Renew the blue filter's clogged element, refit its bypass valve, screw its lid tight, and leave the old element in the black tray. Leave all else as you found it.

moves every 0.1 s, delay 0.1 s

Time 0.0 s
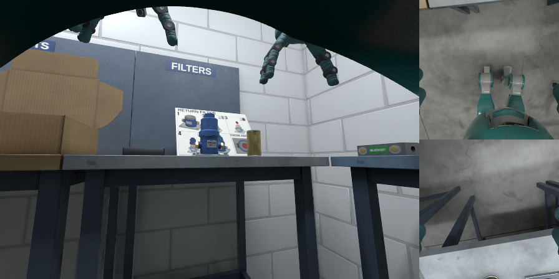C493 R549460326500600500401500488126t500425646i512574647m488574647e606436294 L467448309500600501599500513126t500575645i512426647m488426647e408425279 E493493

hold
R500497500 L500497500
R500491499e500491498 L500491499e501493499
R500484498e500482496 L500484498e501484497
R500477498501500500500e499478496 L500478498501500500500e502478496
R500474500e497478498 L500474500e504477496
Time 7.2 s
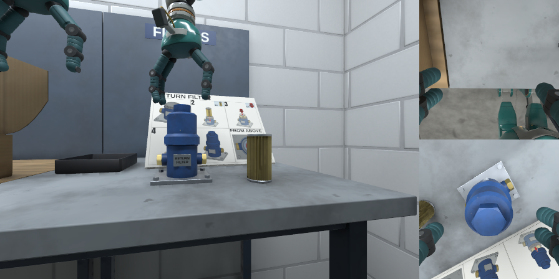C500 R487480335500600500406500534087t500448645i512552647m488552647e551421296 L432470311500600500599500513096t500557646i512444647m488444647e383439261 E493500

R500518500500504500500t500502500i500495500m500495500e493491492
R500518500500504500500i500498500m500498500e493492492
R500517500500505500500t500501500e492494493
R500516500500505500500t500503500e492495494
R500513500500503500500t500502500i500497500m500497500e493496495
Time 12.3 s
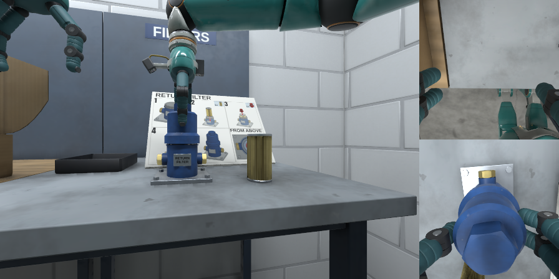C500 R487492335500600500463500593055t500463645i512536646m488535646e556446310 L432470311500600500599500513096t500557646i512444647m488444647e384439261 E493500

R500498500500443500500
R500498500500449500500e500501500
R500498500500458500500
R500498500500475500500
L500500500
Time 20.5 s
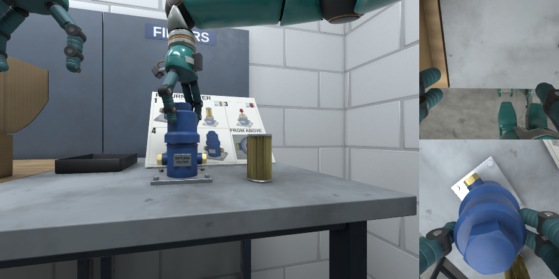C500 R487492335500600500518500598056t500463645i512537647m488536646e556445310 L432470311500600500599500513096t500557646i512444647m488444647e384439261 E493500

R500499501500441500500e498505502
R500499501500441500500
R500499501501442500500
R500499500501449500500
R500499500500458500500
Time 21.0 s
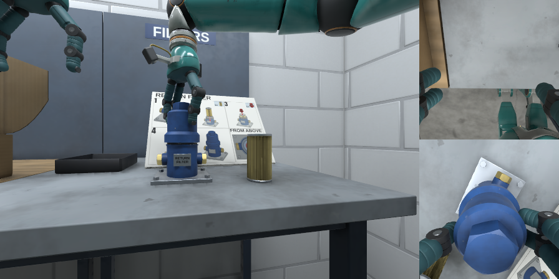C500 R487491335500600500421500562056t500463645i512537647m488536646e556448311 L432470311500600500599500513096t500557646i512444647m488444647e383439261 E493500

R499499500500475500500
hold
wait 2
Rt500520495i500484497m500485497
R500499500t500501500i500500501m500500501
Rt500499500i500501500m500501500
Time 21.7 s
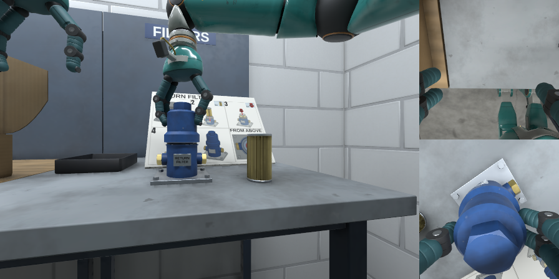C500 R487491335500600500407500536060t500461645i512539647m488538647e556449311 L432470311500600500599500513096t500557646i512444647m488444647e383439261 E493500

R500499500t500498500i500503500m500503500
Rt500497500i500503500m500503500
Ri500503500m500503500
Rt500498500
hold
R500500500500509500500
R500500500500525500500m500501500
R500500500499541500500
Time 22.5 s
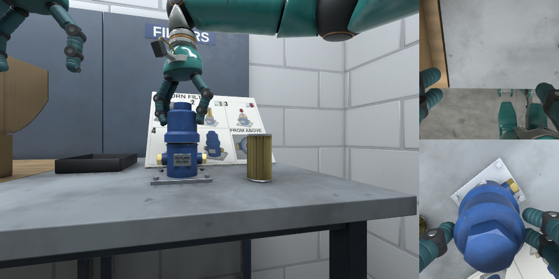C500 R487491335500600500414500551066t500458645i512542647m488541647e556449311 L432470311500600500599500513096t500557646i512444647m488444647e383439261 E493500

R500500500499552500500
R500500500500557500500
R500500500500558500500
R500500500499559500500e501492497
R500500500499559500500
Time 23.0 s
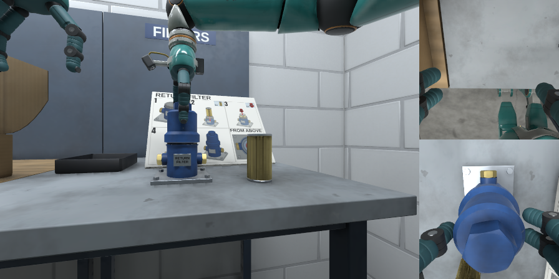C500 R487491335500600500501500600066t500458645i512542647m488541647e556446310 L432470311500600500599500513096t500557646i512444647m488444647e383439261 E493500

R500500500500559500500
R500500500500559500500e501491496
R500500500500558500500
R500499500500558500500
R500500500500559500500
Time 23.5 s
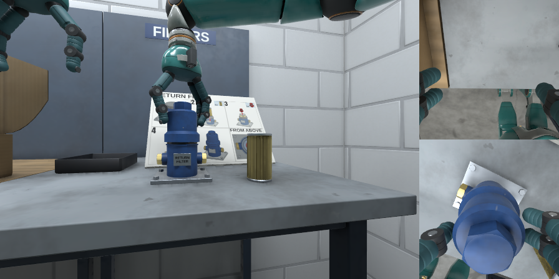C500 R487491335500600500585500553066t500458645i512542647m488541647e556442309 L432470312500600500599500513096t500557646i512444647m488444647e383439261 E493500

R500500500500559500500e500491496
R500500500499559501500
R500500500499559501500e500489495
R500501500500559500500
R500499500500558499500
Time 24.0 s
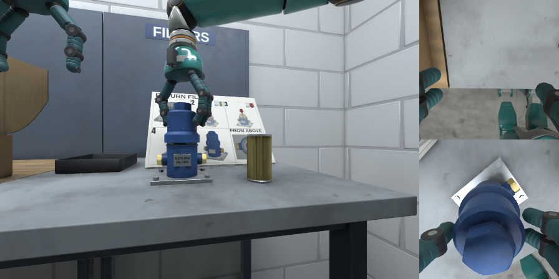C500 R487491335500600500579500438066t500458645i512542647m488541647e556436306 L432470311500600500599500513096t500557646i512444647m488444647e383439261 E493500

R500500499499558500500
R500500500500559500500
R500500500500559500500e497488493
R500500500500559500500
R500500500499559500500
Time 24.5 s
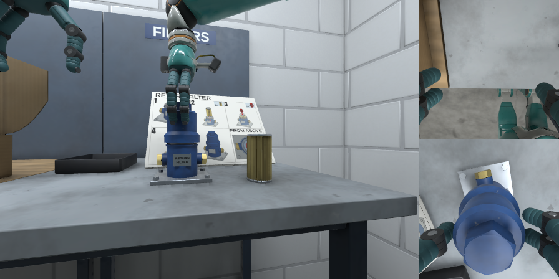C500 R487491335500600500480500402066t500458645i512542647m488541647e554431303 L432470311500600500599500513096t500557646i512444647m488444647e383439261 E493500

R500500500499558500500e495488492
R500500500500558500500
R500500500500559500500
R500500500500559500500
R500500500500559500500
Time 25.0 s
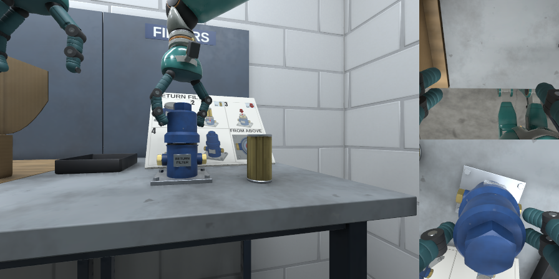C500 R487491335500600500407500463066t500458645i512542647m488541647e552426299 L432470311500600500599500513096t500557646i512444647m488444647e383439261 E493500

R500500500500551500500
R500500500500538500500
R499500500500528500500e490488488
R500501500500521500500t500505500i500495499m500495500e483481480
R500499500500511500500
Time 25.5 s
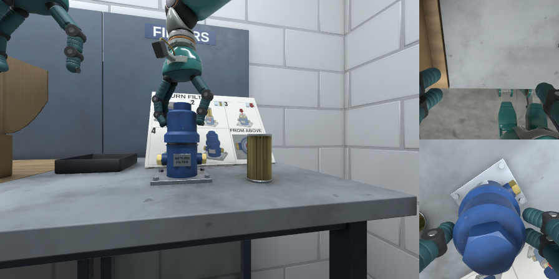C500 R487491335500600500409500541065t500459645i512541647m488541647e546418292 L432470311500600500599500513096t500557646i512444647m488444647e383439260 E493500

Rt500505500i500495500m500495500
R500500500500500501500t500499500i500495500m500495500
R500500500t500504500i500497500m500497500
R500500500500500500500t500520497i500487498m500486498
Rt500534491i500477495m500476495
Rt500538486i500472492m500471492
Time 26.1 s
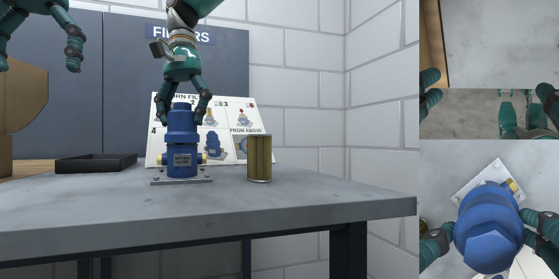C500 R487491335500600500410500544057t500463645i512536646m488537647e546417291 L432470311500600500599500513096t500557646i512444647m488444647e383439261 E493500

Rt500537487
Rt500538486i500470492m500469491
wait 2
R499500501500483500500e505506506
R499500501500464500500
R500500500500452500500e511513514
R499499500500445500500e514519517
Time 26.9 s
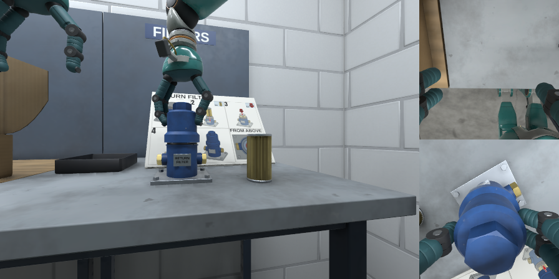C500 R487491335500600500401500511056t500463645i512536646m488536646e549420295 L432470311500600500599500513096t500557646i512444647m488444647e383439261 E493500

R499499500500441500500
R499499500501441500500
R499499500501441500500
R499499500500441500500
R499499499500441500500
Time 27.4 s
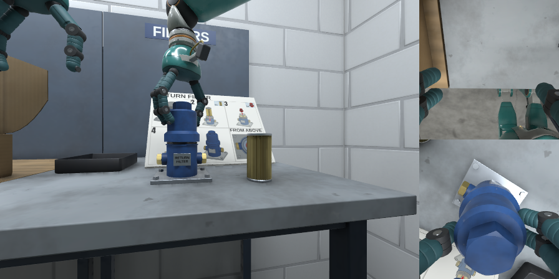C500 R487491335500600500444500417056t500463645i512536646m488536646e554429302 L432470311500600500599500513096t500557646i512444647m488444647e383439261 E493500

R499499499501441500500
R499499499501441500500e502508506
R500499499500441500500
R500499499500441500500
R500499499501441500500
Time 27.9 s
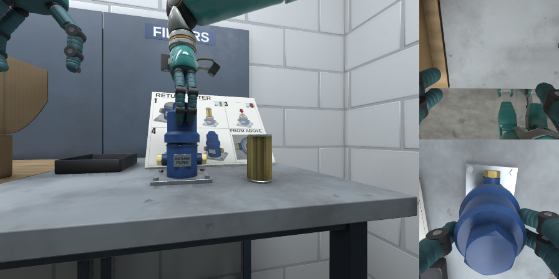C500 R487491335500600499550500413056t500463645i512536646m488536646e555435305 L432470311500600500599500513096t500557646i512444647m488444647e383439260 E493500

R500499499501441500500
R500499499501441500500e502507503
R501499499501441500500e502502501
R501499499500441501500
R501499499500441501500
